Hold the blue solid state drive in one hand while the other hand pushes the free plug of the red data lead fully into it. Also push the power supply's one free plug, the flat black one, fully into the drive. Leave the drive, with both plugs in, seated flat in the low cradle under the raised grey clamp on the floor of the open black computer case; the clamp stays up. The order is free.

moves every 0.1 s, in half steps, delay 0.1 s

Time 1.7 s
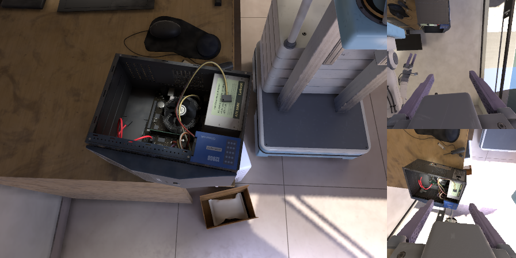C570 R517584360486590459599511492080e590500362 L641578280400507497503505400080e696511319

hold
R499504496501492504500 L491508496493506496500
R495512491505478509500 L479522491479514491500
R490522486506460515500 L461540486463524485500
R486530479510444522500 L445558482449534479500
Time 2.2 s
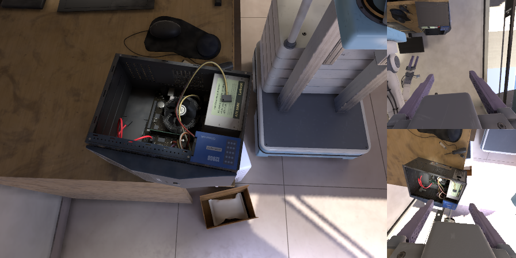C570 R516585359487590459599514498080e589500362 L639580279400510501499499400080e695511318

R483536476511434526500 L432568479437540475500
R484538473512428528500 L425572475431544475500
R484540471512426530500 L422574473428546478500
R486540471512426530500 L419572474429548482500
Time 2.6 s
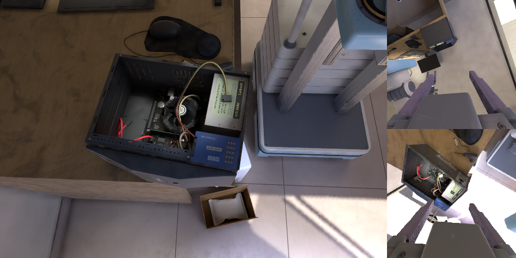C570 R514590356489591460593524529080e585501363 L630589276404523514479473406080e689515311

R488542470510424528500 L417572475429548484500
R490542470510424528500 L413568478428548488500
R490542472510424528500 L409566479429550490500
R492540471512424528500 L406564480428550493500
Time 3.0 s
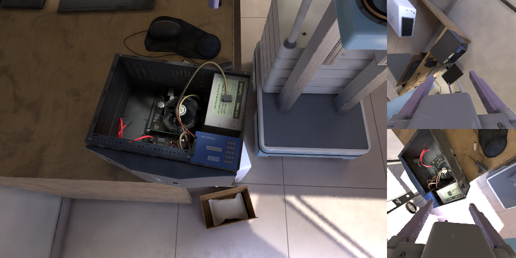C570 R512597351491592461564535568080e581501363 L615601272413542528451441436080e679520304

R492540469512424528500 L402562483428552495500
R494540471512424528500 L399558486429552496500
R496540470509424527500 L395554489430552500500
R498542469509424527500 L390550492430554502500
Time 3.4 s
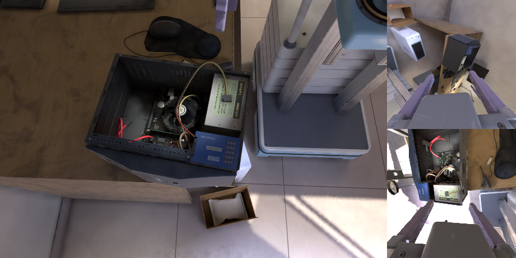C570 R511604346492593463525537589080e576502363 L600611269424556532436425480080e668526301

R498542469509424527500 L387548495433554504500
R500542469509424527500 L384544498433554506500
R500540471509424527500 L379540504432554508500
R502540470509424525500 L376536510432556510500
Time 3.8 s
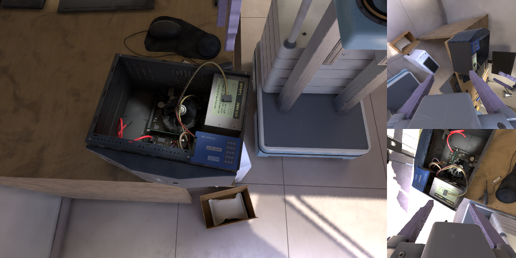C570 R510610341494594465481533592080e571503361 L582619268432567531439425527080e656532300

R504540470509422525500 L372532518432556510500
R505540472511422524500 L369530523433556512500
R507540471511422524500 L367524530433556514500
R507540471508422523500 L365520536434556516500
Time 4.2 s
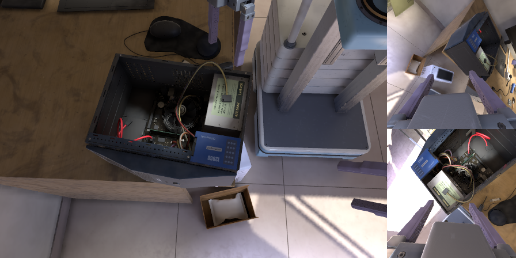C570 R511617336496595468441523577080e567505359 L562624271437574526459441569080e643539303

R509540473508422523500 L363514545434556516500
R509540473508422523500 L363512553434556518500
R510538475508426521500 L367506561438554517500
R510534477507430519500 L376504562443550518500
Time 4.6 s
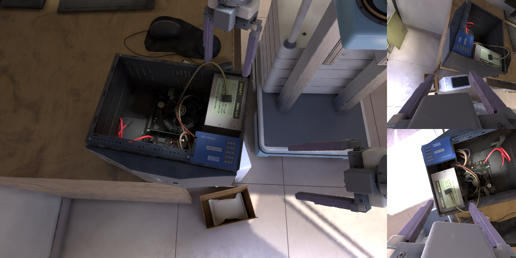C570 R512623332497596471412511546080e563506357 L540626278438576518489468594080e631545309

R509530481507440517500 L391500558450544515500
R508524483506450513500 L410500551459536515500
R505516488505466509500 L437498536472526510500
R504510493502480506500 L464498520483514507500
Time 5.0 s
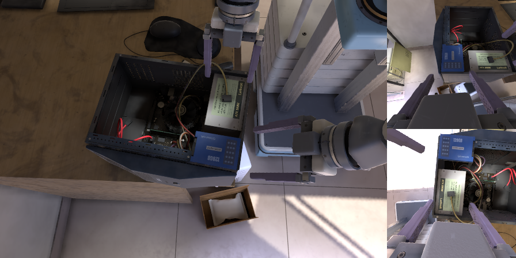C570 R514627329497596474402502518080e560508354 L525627286436575513512492599080e623552315

R501504498
hold
hold
hold
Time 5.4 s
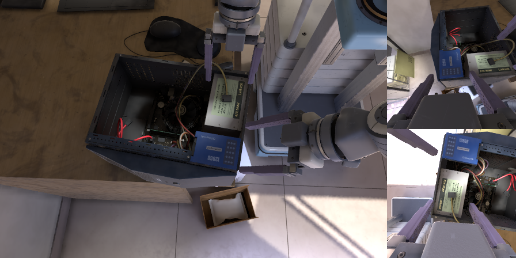C570 R514629328497597474400500509080e559508353 L520627289435575512518500598080e621554317

R500500500500500500460 L500500500
R499508498504496499460 L494508502502500506500
R498518494506494498465 L486516502503500510500
R497530490510490499500 L476528502502500516500
R498538486512488499500 L469534502503500520500
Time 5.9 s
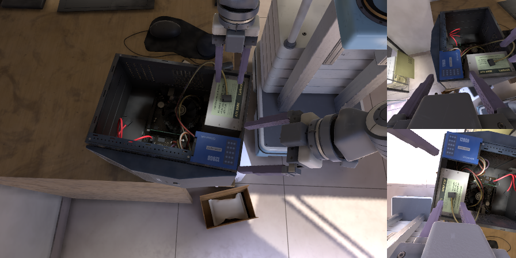C570 R514630328498597475400500508037e558509353 L519628289433573512518500598080e620554317

R498544486512488499500 L471542501503500520500
R497546488510490499500 L478544502502500516500
R498540492 L485540500
R499532496 L492532500502500506500
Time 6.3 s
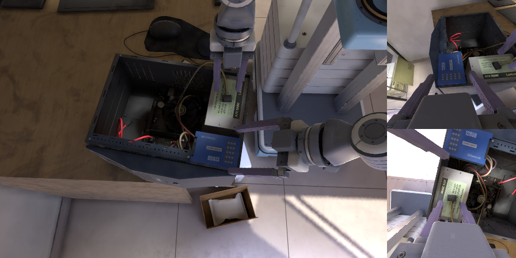C570 R513635326500598481400500502037e552512349 L515633289427567514518500598080e619561316

L496520501
R500510500
L500504500
hold
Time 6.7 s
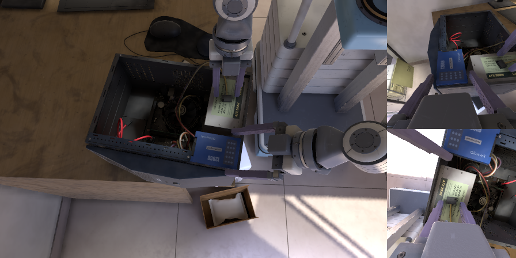C570 R513640325500598483400500500037e549515347 L514638290424564514518500598080e618564315

hold
hold
L500500500500500500460
R500502500500498500500 L500500500500500500460
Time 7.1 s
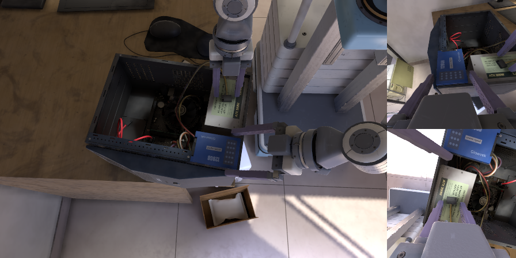C570 R513640325500598483400500500037e549515347 L514638289424564514518500598080e618565315

R500504500 L500500500500500500460
L501500502500500500490
R500504500 L501500502500500500490
L501500502500500500490
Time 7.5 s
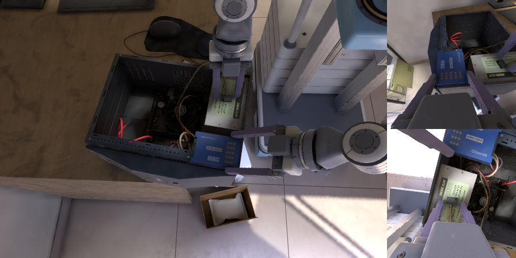C570 R513641325500598483400500499037e549515347 L514638289424564514518500598069e618565315

R502504499
R502504499
R502504499
R500504500
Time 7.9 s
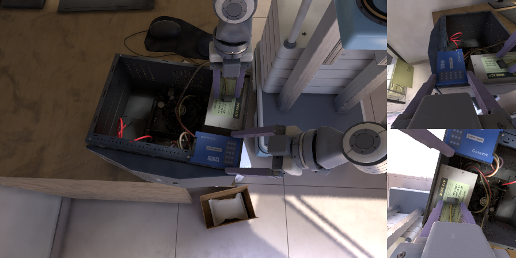C570 R513642325500598483400500499037e548515347 L514638289424564514518500598069e618565315

R501504502
R501504502
R501504502
R500500500 L500500500
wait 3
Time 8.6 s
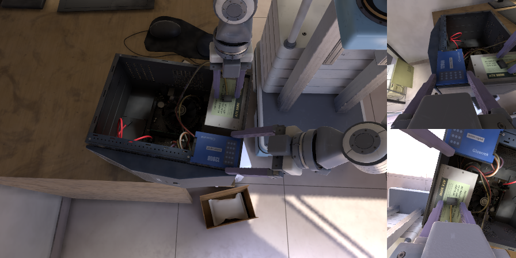C570 R513642325500598483400500499037e548515347 L514638289424564514518500598069e618565315

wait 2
R500500500500500500464 L504500514500520500500
L509500525500536500500
L510500528500536500500
R501500502 L506502521500524500500
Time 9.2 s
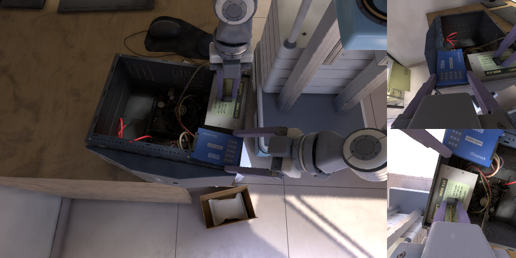C570 R513642325500598483400500499022e548515347 L515638291426564522528500596069e618567314

hold
R500498500
R495488497500494500500
R489478490500486500500
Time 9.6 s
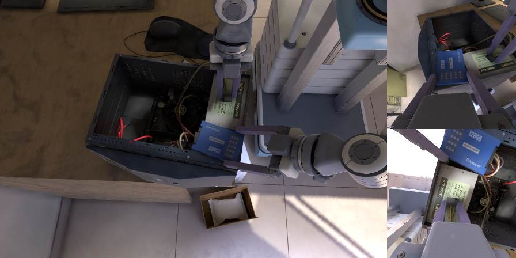C570 R513642325500598483400500499022e548515347 L515638293428564527535500594069e618570313

R475478478500468500500
R461486463500450500500
R450494453500436500500
R445498449500430500500
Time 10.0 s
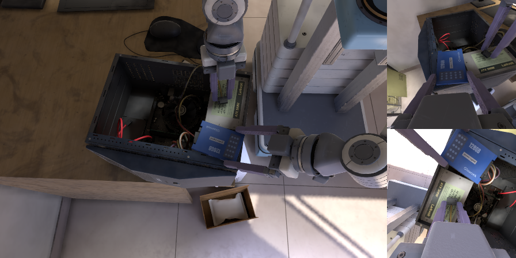C570 R509639322504599483402500481022e548516346 L515638293428564527535500594069e618570313

R445500449498428501500
R445500449499428502500
R445500449499428502500
R442500447501428502500
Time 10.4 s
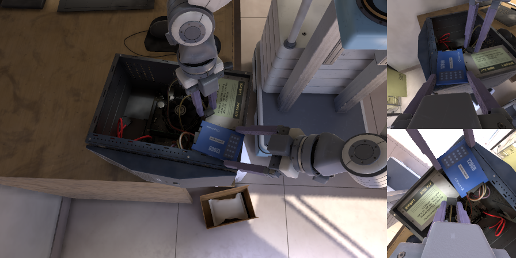C570 R500639314510598485417500445022e542522341 L515638293428564527535500594069e618570313

R440500448500428500500
R439498444499428502500
R446498444497432503500
R462502452498440501500
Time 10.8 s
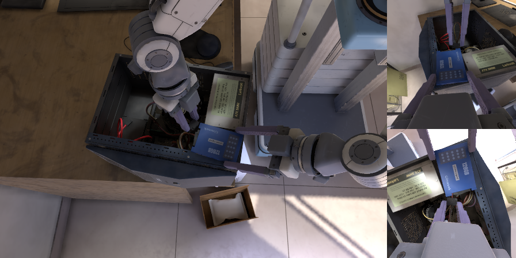C570 R491639305514599491445500417022e536530335 L515638293428564526534500594069e618570313

R484502465498458501500
R504502476500476500500
R513502486
hold
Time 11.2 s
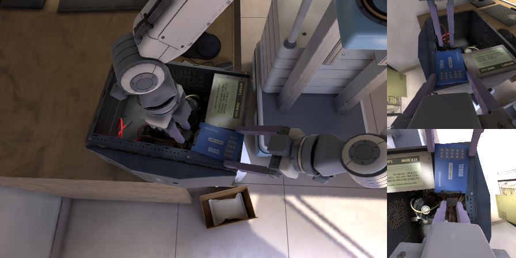C570 R489639300516598494465500406022e533535331 L515638293428564527535500594069e618570313

hold
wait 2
R501500498500498500500
R503498495500496500500
R502498491500494500500
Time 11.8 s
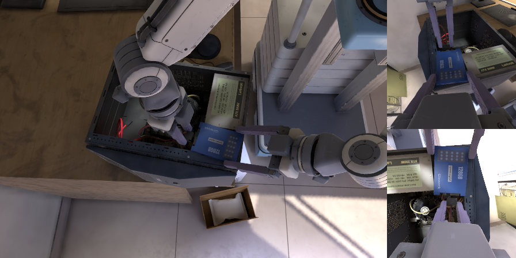C570 R490639299516599494466500406022e534535330 L515638293428564527535500594069e618570313

R504498491500494500500
R502498491
R502498493500496500500
hold
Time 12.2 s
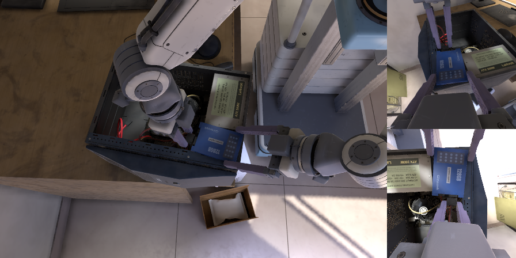C570 R490639298516599495469500405022e534535329 L515638293428564527535500594069e618570313

R501500498
R503500497
hold
R506500498
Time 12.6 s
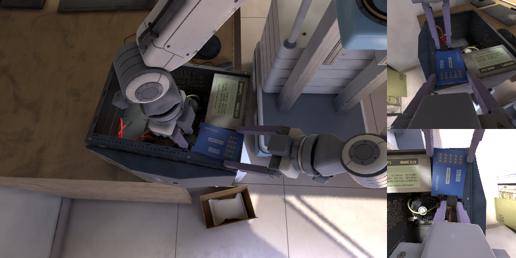C570 R491639297516599495470500405022e534535329 L515638293428564527535500594069e618570313

R506500498
R508500498
hold
hold
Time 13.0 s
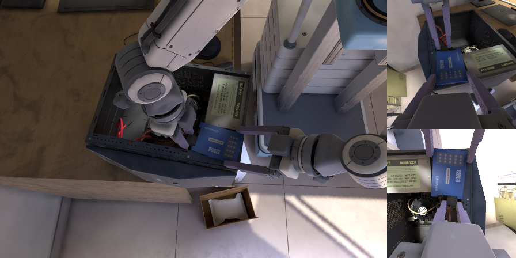C570 R491639297516599495470500405022e534535329 L515638293428564527535500594069e618570313

hold
R504500499
R501500502
R499500502
hold
R499500502
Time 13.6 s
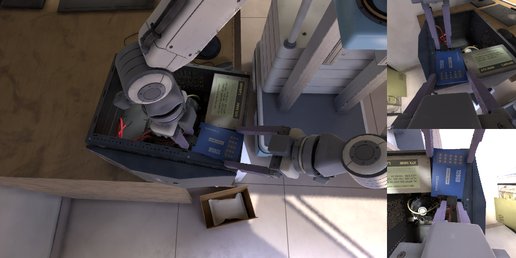C570 R491639297516599495470500405022e534535329 L515638293428564527535500594069e618570313

hold
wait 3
R502500499
R504500499
R506500498
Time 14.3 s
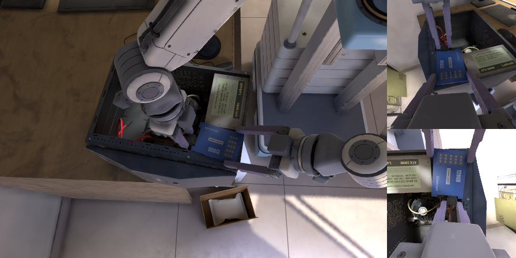C570 R491639297516599495470500405022e534535329 L515638293428564527535500594069e618570313

R508500498
hold
R510500497
hold
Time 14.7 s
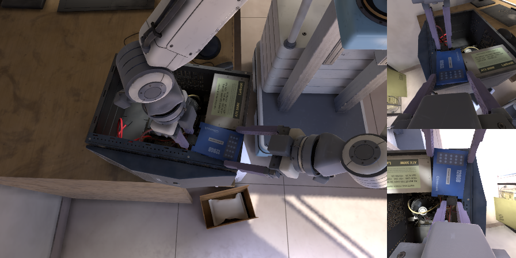C570 R491639297516599495470500405022e535535329 L515638293428564527535500594069e618570313

R508500498499500498500
hold
hold
R502502501
R499502502
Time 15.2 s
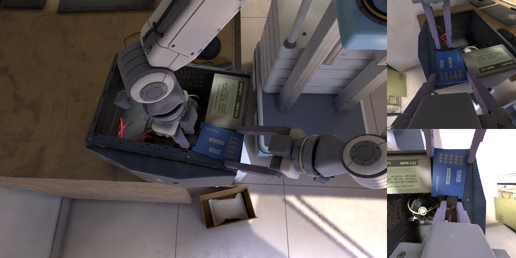C570 R491639297515599495470499405022e535534329 L515638292428564527535500594069e618570313

hold
R496502501
hold
hold
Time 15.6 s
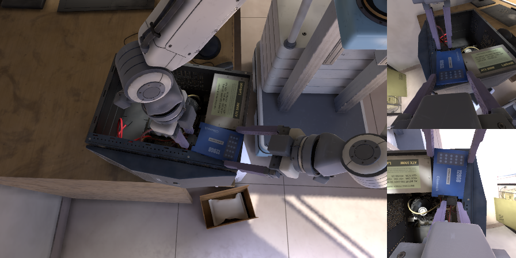C570 R491639297516599495470500405022e534535329 L515638293428564527535500594069e618570313

R500500500
R504500499
hold
R506498498
